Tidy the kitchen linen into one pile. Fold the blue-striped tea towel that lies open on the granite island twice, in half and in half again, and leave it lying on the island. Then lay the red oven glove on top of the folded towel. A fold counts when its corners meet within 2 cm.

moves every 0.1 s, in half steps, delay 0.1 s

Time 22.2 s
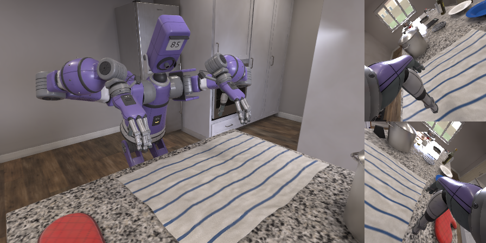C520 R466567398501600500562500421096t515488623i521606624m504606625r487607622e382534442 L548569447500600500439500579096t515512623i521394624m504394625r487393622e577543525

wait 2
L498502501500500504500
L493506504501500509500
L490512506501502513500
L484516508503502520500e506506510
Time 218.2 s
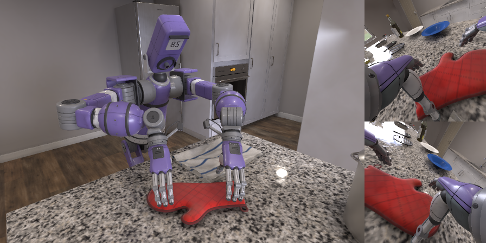C520 R490606387515599498506497400096t515468610i521625611m504626612r487627609e406556424 L532605389483598495491504600096t516526616i521381616m504381617r487380614e546556490

hold
hold
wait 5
R500510500 L500512500
R500522500 L500522500
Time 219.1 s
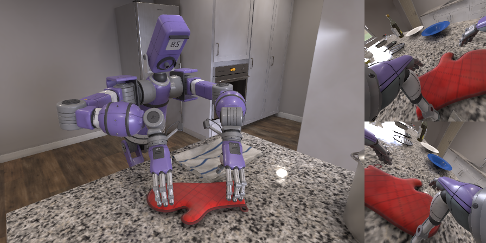C520 R490606387515599498506497400096t515467610i521626611m504626612r487627608e406556424 L532605389483598495491504600096t515525615i521381616m504380617r487380614e546556490

R500532500 L500532500
R500532500 L500532500
R498530501 L500532500
R500526500 L500526500
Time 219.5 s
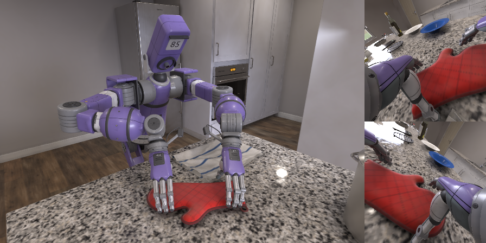C520 R490613388514599498506497400096t515467610i521626611m504626612r487627608e406558424 L532612389483598495491504600096t515525615i521381616m504380617r487380614e546560490

R500516500 L500516500
L500506500
hold
R500500500t500503502i500497502m500497502r500497503 Lt500498501i500503502m500503502r500503502
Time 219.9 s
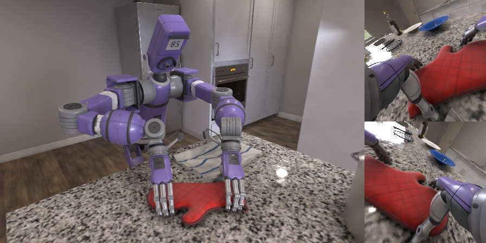C520 R490615388515599498506497400096t515467610i521626611m504626612r487627608e406559424 L532614390483598495491504600096t515525615i521381616m504380617r488380614e546561490

Rt500506504i500494504m500495504r500494504 Lt500495503i500505504m500506504r500505504
Ri500495504r500494504 Li500505504r500505503
Ri500496504m500496504r500494504 Li500506504m500506503r500506503
Ri500496503m500495504r500495503 Li500508504m500506503r500506503
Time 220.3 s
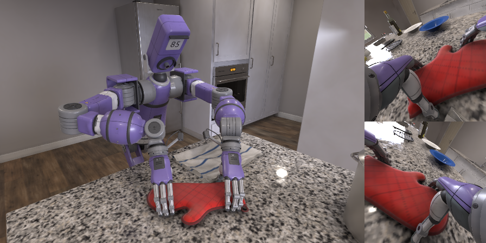C520 R490615388515599498506497400096t515473614i521621615m504621616r487620613e406559424 L532614390483598495491504600096t515521618i521386620m504386621r488386617e546561490

Ri500494504m500495504r500496503 Li500504501m500505503
Rt500502501i500499500m500494503r500496503 Lt500503498m500505503r500504502
Rt500504502m500495503r500496503 Li500501500m500505502r500504502
Rt500504503m500495503r500495503 Lt500496501i500502501m500500499r500505502
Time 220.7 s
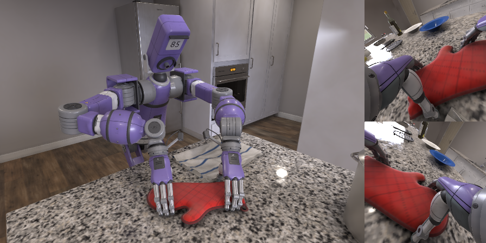C520 R490615388515599498506497400096t515475615i521618616m504615620r487615617e406559424 L532614389483598495491504600096t515524617i521389621m504391624r488391620e546561490

Ri500499501m499500500r500497502 Lt500491503i500504502m500501499
Rt501502501i500497502m500499500 Lm500501500r500499500
R500502500t501503501i500496502m500498499 Lt500495502i500504502m500503501r500501500
Rt500503501i500495503m500496502r500498501
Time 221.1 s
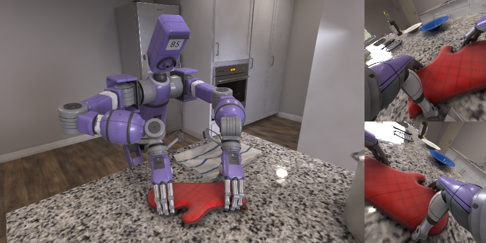C520 R490615388514599498506497400096t515478617i521617617m504614620r487612619e406559424 L532614390483598495492504600096t515519619i521390622m504391624r488391620e546561490

Rt500504501r500497501 Lt501498501
Rt500503501i500496502m500496502
Rt500504502i500495502m500495502r500497502
Rr500499500 Lt500497501i499505502m500503501
Rr500499500 Lm500503501r500499500
Rm500495501r500498501
Rt500503501r500499500
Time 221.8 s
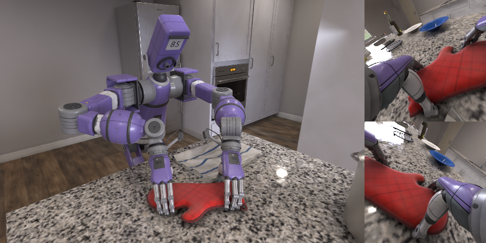C520 R490615388515599498506497400096t515482619i521613619m504612622r487609620e406559424 L532614389483598494491504600096t514517619i521393623m504394625r488391620e546561490

hold
Ri500497502r500498501
Rm500496502r500499500 Lt501498501i500504501m500503501
hold
Lt501497501m500504501
Rt500503501i500496502m500495502
R500502500r500502500 L500498500i500503501
R500498500 L500494500
R500490500 L500488500
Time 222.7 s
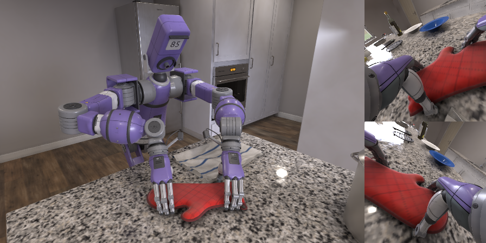C520 R490614387514599497506496400096t515484620i521612621m504610624r487610620e406559424 L532614390483598495491504600096t515516620i521394624m504395625r488391620e546561490

R500484500t500503501i500495502m500495501r500499500 L500482500m500502500
R500476500 L500476500
R500474500 L500472500t500498501
R500474500e500484500 L500474500
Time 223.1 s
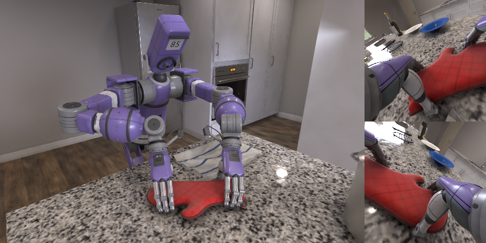C520 R490611388515599498506497400096t515484620i521611622m504608624r487609620e406558424 L532610390483598495491504600096t515516620i521396624m504397625r488391620e547559490

R500476500 L500476500t500496503i500504502m500503501
R500484500 L500486500t500495503
R500494500501500502500
L499500498t501494502i500504501m500503500
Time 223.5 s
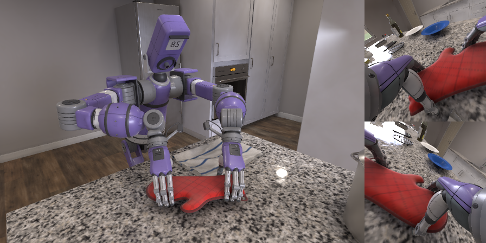C520 R490607388514599498506497400096t515485620i521610622m504607624r487609620e406556424 L532606390483598495491503600096t515516622i521396625m504398626r488391620e547557490

Rt500503501i500497501r500501500
hold
R501500502 L501498502
R507496507500496500500m500497501r500499500 L505496511500496500500t500491503i500505501m500507500
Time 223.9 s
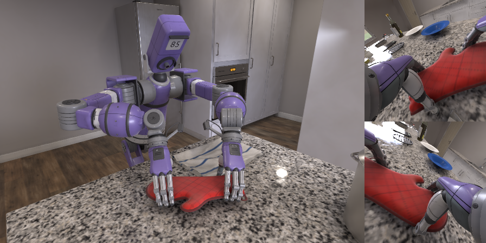C520 R490607388514599498506497400096t515486621i521609622m504607624r487610620e406556424 L532606390483598495491503600096t515514622i521398625m504399626r488391620e547557490

R513492513500490500500 L511490526500490500500t500490503i500507501e539476528
R521484522500482500500 L518484548498482501500e560462540
R528480530502476499500t500502501i500497501m500497501r500501500 L522482566498476501500
R531486535502472499500 L524488577498472501500
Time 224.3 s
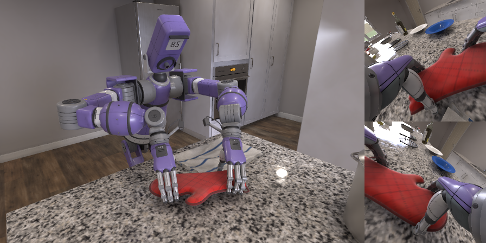C520 R494604392514599500517497401096t515487621i521608623m504605625r487610620e406555424 L535603398484598493480504598096t514514622i521401625m504401626r488391620e558551498

R535492537500470500500 L524492580500470500500
R536498539500468500500t500503501r500499500 L522496585501468502500
R537500541500468500500i500498501 L521498586501468502500e543470558
R537500541500468500500m500498500 L518500585501468502500
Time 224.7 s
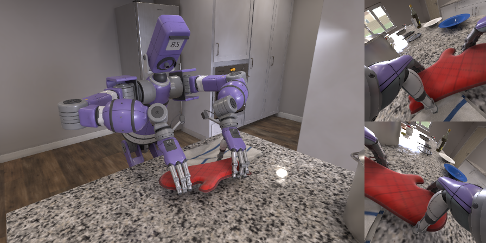C520 R501603400514599503538497407096t514488622i520606623m504604626r487609620e408555424 L540602415485598489459504591096t514512623i521401626m504402626r488391620e569545511

R539500540500466500500r500501500e514494496 L517500584502466499500
R539500540502466499500i501498501e514494496 L514500583502466499500
R541500543502464499500t500502501e518496496 L511498585502466499500
R539500544500464500500m501498501r500499500e523500495 L509500586501464502500
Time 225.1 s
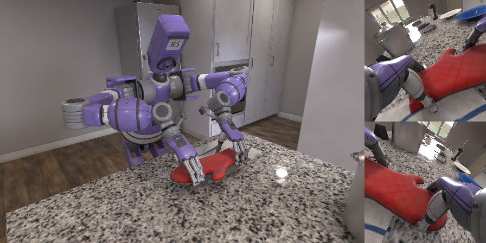C520 R509603408513599506559497420096t514489622i521606624m504603625r487610620e412554423 L543602433488598486439504579094t514511623i521402626m504402626r488391620e575541521

R541500543500464500500i500498501e527498495 L505500584501464502500
R542500545500464500500i500498501 L503502585502462499500
R542500545500464500500t500507502i500493502m500494499r500501500 L501500582502462499500
R542500545500462500500 L499500578502462499500
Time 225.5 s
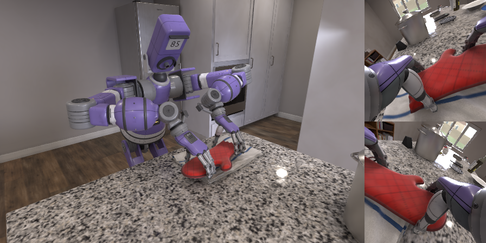C520 R517603417511599509578497437096t514489623i521605624m504601626r487610620e417554422 L544603450492598483421504561093t514511623i521402626m504403626r488391620e577540528

R543500546502462499500i500494502m500495500 L498500577503462501500
R541506543502464499500t500509503i500495502m500494501r500499500 L496504569503464501500t502492502i499504500m500504500e499494503
R536514539500468500500m500495500 L493512561502468499500e496496493
R528520530500476500500i500494501 L495518545502474499500
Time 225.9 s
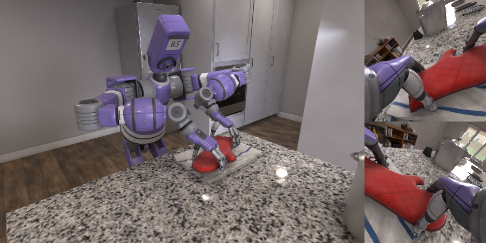C520 R526605426508599512591497459096t514490624i521603625m504599626r487609620e424555421 L543604464496598482408504539090t514509624i521404626m504404626r488391620e578539530

R518520522500482500500 L496522531503482501500
R510524513500490500500 L498526515503488501500
R505526504e507506500 L497526507t502493502i500504500m500504500
R501526502 L501524502
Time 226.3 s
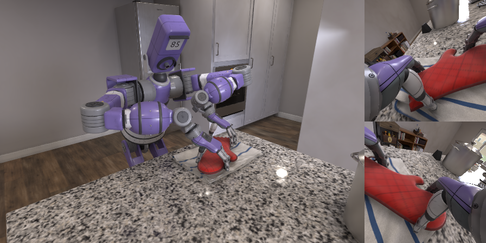C520 R528610429507599513594498467093t514491624i521601625m504598625r487609620e427557420 L543609469498598482405504530088t514508624i521405625m504405626r488391620e578542528

R500522500 L500522500
R498514501 L500516500
hold
Rt501508502i500496501r500501500
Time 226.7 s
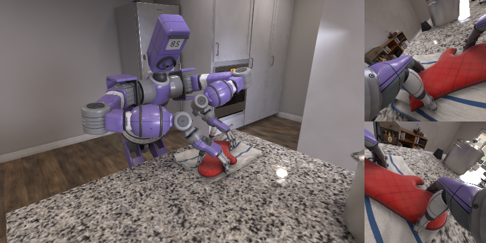C520 R528612429507599513594497467092t514492624i521600625m504598625r487610620e427558420 L543612469498598483405503531087t514507624i521406625m504406626r488391620e578544527

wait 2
R499502498 L502498499
R499500498 L502496499
R500498500
R500496500m500498500 L500496500t501495501
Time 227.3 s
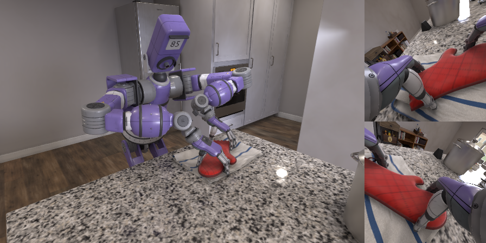C520 R528612429507599513594498467090t514493625i521600625m504597625r487610620e427558420 L543611469498598483405503531086t514507625i521406625m504406626r488391620e578544527

Rt499497499i500505498m500507498r500505497 Lt500499500i500501500m500501500
Rt502482492i500516492m500519492r500514491 Lt500501500i500499500m500499500
Rt505472484i500528483m500529485r500517487 Lt500502500i500498500m500498500r500498499
Rt501475484m500522488r500512491 Lt500502500i500497500m500497500r500497498
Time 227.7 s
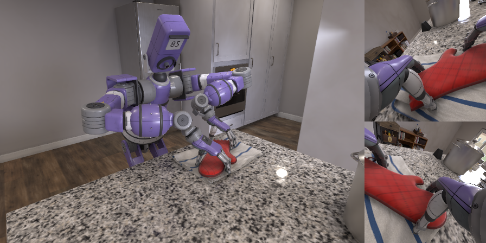C520 R528611429507599513594497467096t516478618i521615618m504616618r487622612e427558420 L543611469498598482405503530089t514508624i521405625m504405626r488391620e578544527

Rt500486489i500515489m500514491r500508493 Lt501502499i500497500m500497500r500496498
Rt502494494m500506496 Lt501505498i500494500m500493500r500494496
Rt503498497 Lt501513493i500487496m500486497r500491494
Lt500517490i500484493m500482493r500488491
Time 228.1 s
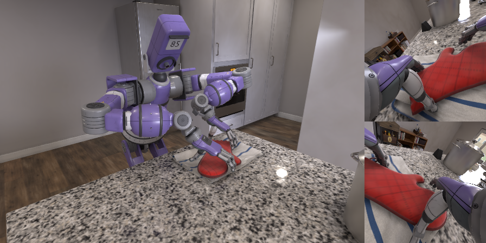C520 R528611429507599512594497467096t519463608i521630607m504630609r487630605e427558420 L543611469498598482405503530096t515515622i521396624m504396625r488384616e578544527

Rt495500499m500501499 Lt501517490i500484491m500484491r500486489
Rt496500499 Lt498512491i500485490m500486490r500489491
Lt500506496r500494495
Lt500500499
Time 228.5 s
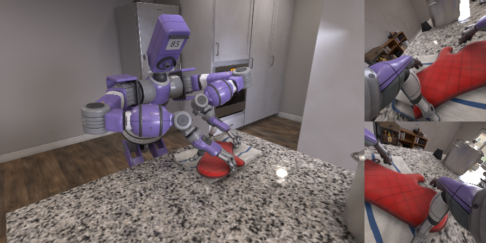C520 R528611429507599512594497467096t515463606i521630607m504631608r487630605e427558420 L543611469498598482405503530096t514533610i521378613m504377614r488370605e578544527

Lt501498502
Lr500501501
R500502500 Lr500502502
L500502500r500504503
R500504500 Lr500504504
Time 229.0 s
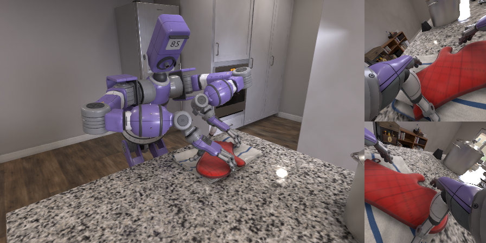C520 R528611429507599512594497467096t515463606i521630607m504631608r487630605e427558420 L543611469498598482405503530096t515531612i521376612m504376613r488371606e578544527

L500502500r500504503
Lr500502502
R500502500 L500502500
hold
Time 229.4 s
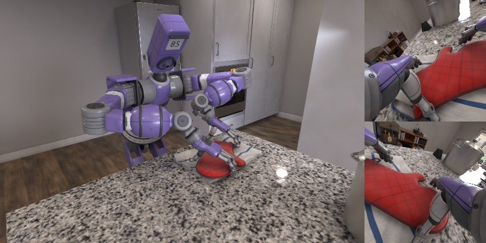C520 R528612429507599512594497467096t515463606i521630607m504631608r487630605e427558420 L543611469498598482405503530096t515530612i521376612m504376613r488375609e578544527

R500502500 L500502500
R500502500
hold
hold
R500498500 L500498500
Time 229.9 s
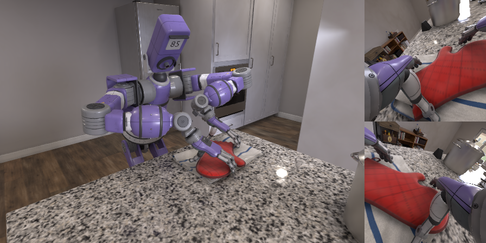C520 R528612429507599512594497467096t515463606i521630607m504631608r487630605e427558420 L543612469498598482405503530096t515530612i521376612m504376613r488375609e578544527

R500484500 L500486500
R500470500 L500470500
R500456500 L500454500
R500448500500498500500 L500446500e501464516
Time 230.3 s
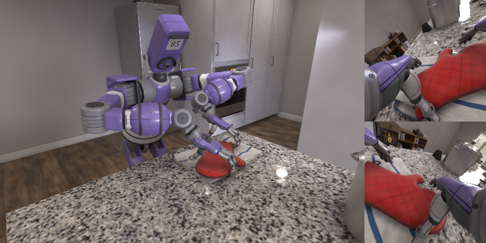C520 R528607429507599512594497467096t515463606i521630607m504631608r487630605e427556420 L543606469498598482405503530096t515530612i521376612m504376613r488375609e578541528

R497444495500496500500 L506442501502506499500e498458523
R492450486497492499500 L514444503503512498500
R487462475496486498500e485480502 L528452506505520497500
R483472466496478498500 L540460508508528497500
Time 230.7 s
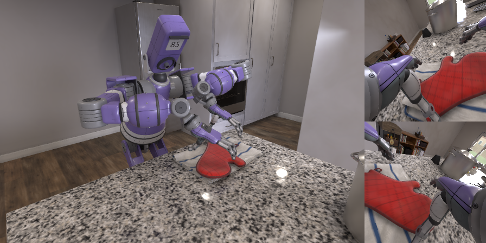C520 R527597427507599511596496472096t515463606i521630607m504631608r487630605e425552421 L546595470498599485407504538096t515530612i521376612m504376613r488375610e579534536

R478478457496474498500 L547466508510536496500
R477480455493472497500 L549466510511538495500
R476482454493472497500 L549466510511538495500
R477482455493474497500 L549466510510538494500
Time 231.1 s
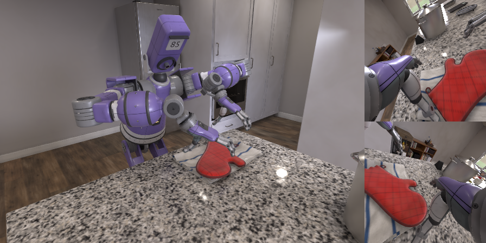C520 R522592417508599509599493491096t515463606i521630607m504631608r487630605e421552421 L555588472498600493421502561096t515530612i521376612m504376613r488375609e582534551

R476484454495474496500 L549468510508538495500
R477488451495472496500 L550470509508538495500
R477496441494468494500 L552472508507538496500
R479504436496468493500 L550478504505538497500e499508548
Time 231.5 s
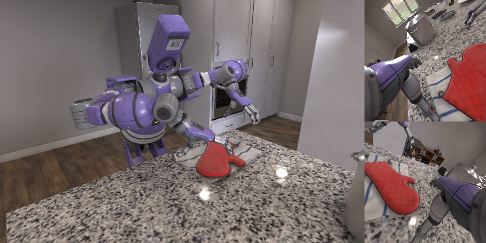C520 R518590407510599507599490512096t515463606i521630607m504631608r487630605e420555421 L566581474500600499440501580096t515530612i521376612m504376613r488375610e583537563

R477512429496466490500 L550482502502540499500
R478518427498466489500 L551484499500540500500
R481520427498468489500 L548486501500538500500
R482518433499470491500 L544486499502534499500
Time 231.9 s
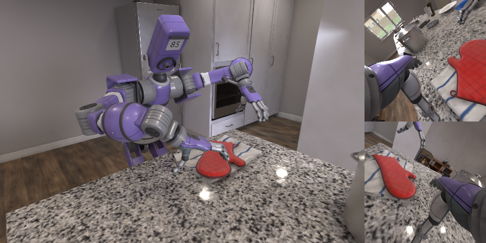C520 R513593393515598508592483534096t515463606i521630607m504631608r487630605e427560420 L576578474500600500464500593096t515530612i521376612m504376613r488375610e582540570

R486514447497476492500 L535490499500526500500
R491508466499484494500 L522494501499518498500
R494504483 L511496503
hold
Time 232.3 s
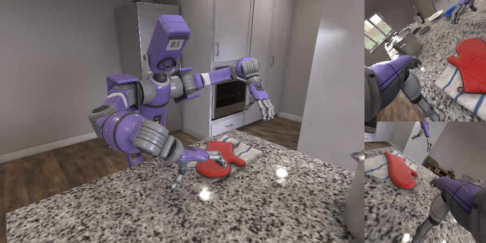C520 R511595385519598511586478546096t515463606i521630607m504631608r487630605e436560421 L581576474500600500478501597096t515530612i521376612m504376613r488375610e582541571

hold
hold
hold
hold
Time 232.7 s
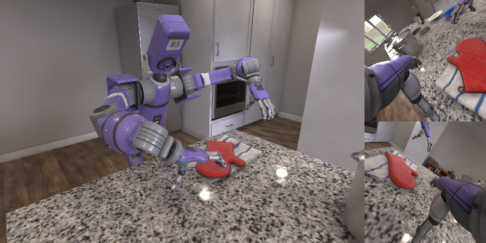C520 R511595385519598510586479546096t515463606i521630607m504631608r487630605e436560421 L581576474500600500477500597096t515530612i521376612m504376613r488375610e582541571

hold
hold
hold
hold
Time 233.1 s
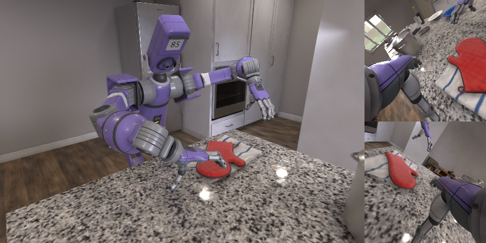C520 R511595385519598510586479546096t515463606i521630607m504631608r487630605e436560421 L581576474500600500477500597096t515530612i521376612m504376613r488375610e582541571

hold
hold
hold
hold
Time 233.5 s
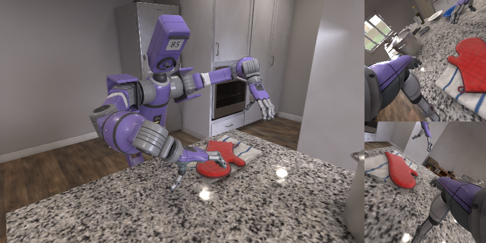C520 R511595385519598510586479546096t515463606i521630607m504631608r487630605e436560421 L581576474500600500477500597096t515530612i521376612m504376613r488375610e582541571

done
